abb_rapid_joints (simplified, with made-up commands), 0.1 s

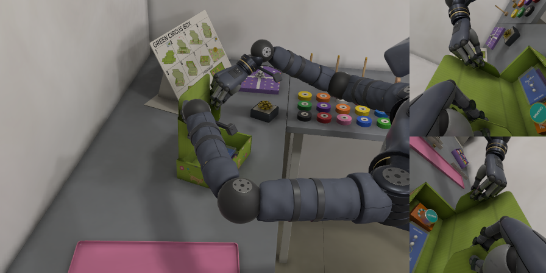R joints 69 38 -47 86 88 -64 -46, 648 -129 172, 42 17 -89, 19 94 27, 0, tips 15 41 122, 23 57 124, 6 55 123, -10 43 56, -22 42 51. L joints 93 36 -84 86 102 -41 -39, 648 47 173, 42 -18 -89, -18 95 -27, 0, tips 16 -27 123, 22 -41 122, 6 -43 123, -10 -40 60, -21 -40 54. Torso joints 530. Base. Camera 50 1172 962, 37 -76 -54, -89 -45 1
T_ROB_R: MoveAbsJ [68.9,38.1,-46.5,86.4,88.3,-63.8,-46.0], v10, fine, tool0;
T_ROB_R: g_MoveTo 0.0;
T_ROB_R: Set_thumb [15.2,41.4,121.8];
T_ROB_R: Set_index [23.0,57.1,124.0];
T_ROB_R: Set_middle [6.3,54.8,122.6];
T_ROB_R: Set_ring [-9.8,42.9,55.9];
T_ROB_R: Set_little [-21.7,41.7,51.1];
T_ROB_L: MoveAbsJ [92.6,36.4,-84.4,85.7,102.5,-41.4,-38.6], v10, fine, tool0;
T_ROB_L: g_MoveTo 0.4;
T_ROB_L: Set_thumb [15.8,-26.7,123.5];
T_ROB_L: Set_index [21.7,-40.9,122.2];
T_ROB_L: Set_middle [6.3,-43.4,122.9];
T_ROB_L: Set_ring [-9.7,-40.0,60.1];
T_ROB_L: Set_little [-20.9,-40.4,54.3];
Set_torso [529.5];
Set_base [0.0,0.0,0.0];

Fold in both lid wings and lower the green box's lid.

T_ROB_R: MoveAbsJ [69.2,37.6,-46.6,86.0,89.0,-64.6,-47.7], v30, fine, tool0;
T_ROB_R: Set_thumb [17.1,51.2,117.9];
T_ROB_R: Set_index [22.4,52.4,122.5];
T_ROB_R: Set_middle [6.1,52.5,121.6];
T_ROB_R: Set_ring [-9.9,43.2,55.7];
T_ROB_R: Set_little [-21.1,40.9,51.8];
T_ROB_L: MoveAbsJ [92.6,36.3,-84.0,85.7,102.7,-41.6,-40.0], v30, fine, tool0;
T_ROB_L: g_MoveTo 0.2;
T_ROB_L: Set_thumb [16.8,-41.3,119.5];
T_ROB_L: Set_index [21.0,-38.8,121.5];
T_ROB_L: Set_middle [5.4,-38.9,121.2];
T_ROB_L: Set_ring [-9.8,-40.5,57.5];
T_ROB_L: Set_little [-20.9,-40.3,52.3];
Set_base [-0.1,0.0,0.0];
